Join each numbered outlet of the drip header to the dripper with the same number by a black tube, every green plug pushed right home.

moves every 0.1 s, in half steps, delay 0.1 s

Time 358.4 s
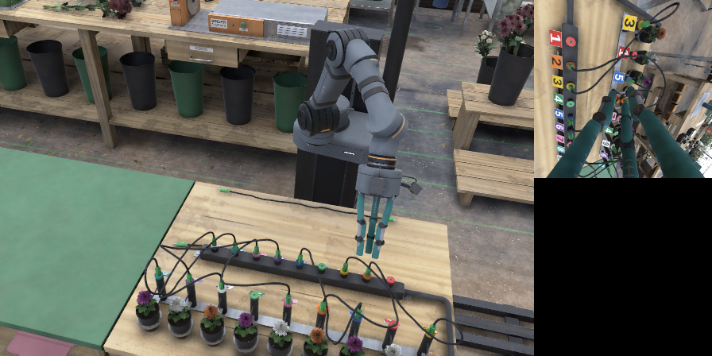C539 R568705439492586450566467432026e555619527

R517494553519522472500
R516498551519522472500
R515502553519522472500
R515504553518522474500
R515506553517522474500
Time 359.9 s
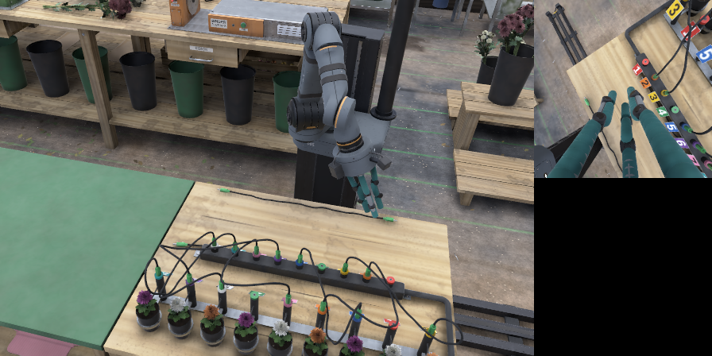C539 R579712482542589485490487401026e539615543

R514540555517522474500
R512544554517520474500e472512483
R512546554517520472500e468520475
R512546556517522472500e473528473
R513546552517522474500e480534471
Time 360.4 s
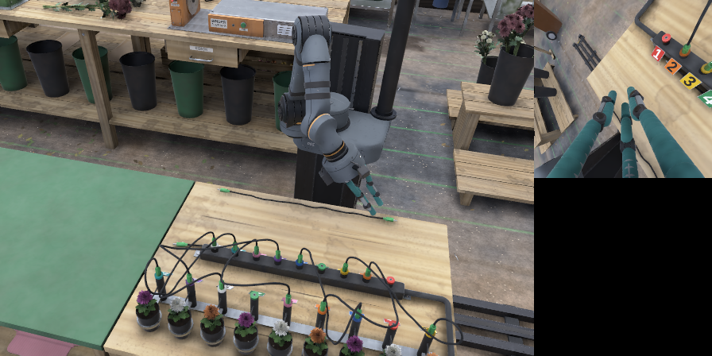C539 R583724497560579487470507405026e533617540

R513548552517522474500e482548469
R514552555517522472500e486562472
R516554557517522474500
R520554557513518477500
R521556553512514481500
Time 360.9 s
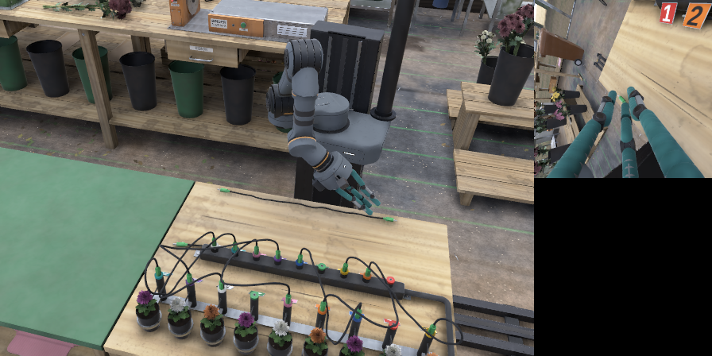C539 R586738512574565485456530415026e529631532

R519550546508510488500
R518540537504506493500
R514530528504504495500
R511522518
R506510508
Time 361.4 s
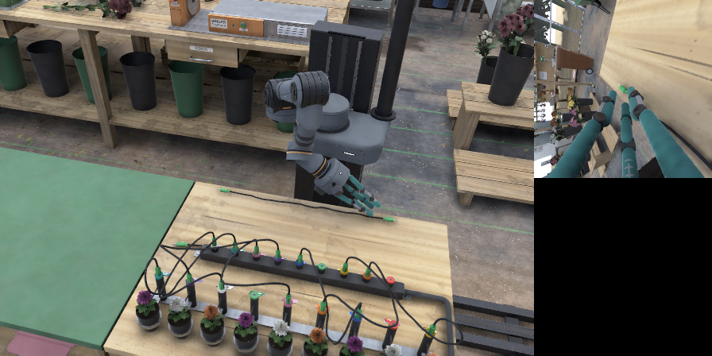C539 R591750523580557481452541422026e535651525

hold
R500500500500500500500
hold
R503500499
R515502498
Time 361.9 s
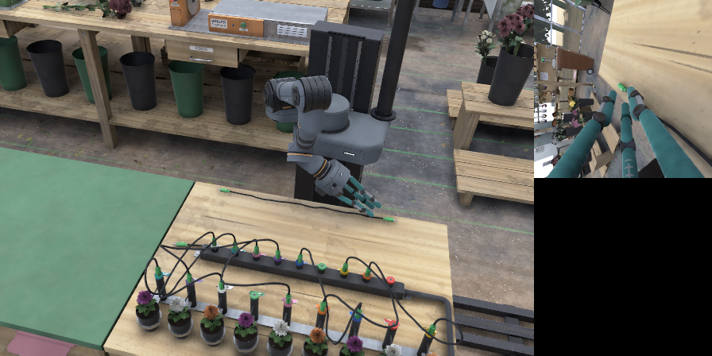C539 R592751524580557482453541422026e536651525

R528508496e527504513
R542514494e540506519
R544516493e544510514
R538520493e540516506
R528518492e529518503
